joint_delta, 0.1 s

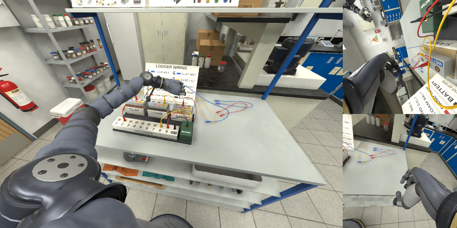R joints 53 64 -18 114 80 -90 43, 500 -299 300, 0 35 -94, 100 0 0, 15, tips 17 26 106, 17 68 108, 6 44 74, -9 40 66, -22 39 60. L joints 53 58 -41 86 113 -49 -118, 666 297 214, 87 -16 -47, 18 98 -1, 0, tips 17 -35 106, 19 -55 108, 7 -45 63, -10 -43 56, -22 -41 51. Torso joints 712. Base. Head 31 42. Camera 122 43 570, 64 38 -67, 52 -86 0

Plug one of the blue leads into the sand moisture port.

R500501501500501500500501t500500500i500500500m500500500r500501500l500500500 L482485508445524482430500t503483492i504517487m500500500r500500500l501501501 B500500500
